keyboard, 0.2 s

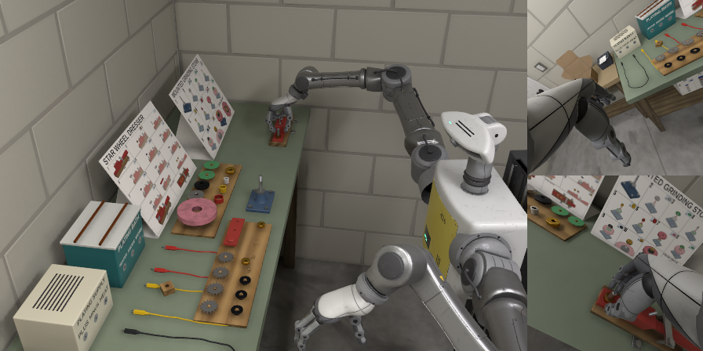R 60 1013 1948, 3 99 -10, -99 5 17, 30, tips 15 28 134, 26 74 136, 7 74 136, -11 44 72. L 135 881 782, 0 100 0, 100 0 2, 104, tips 9 10 133, 25 -112 135, 7 -113 135, -11 -113 131. Base. Camera 1083, 0 53 85, 100 0 0

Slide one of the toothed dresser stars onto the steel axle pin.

R> r5 x1
